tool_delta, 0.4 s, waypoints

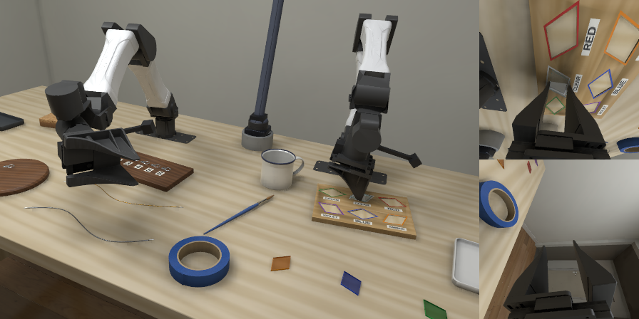R -174 320 598, 62 12 -77, 14 -99 -5, 49. L 315 472 803, -12 99 5, -36 0 -93, 32. Camera 497, 2 44 90, 100 -4 0

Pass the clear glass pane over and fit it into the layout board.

R500500500500500500500 L506495499499500500497
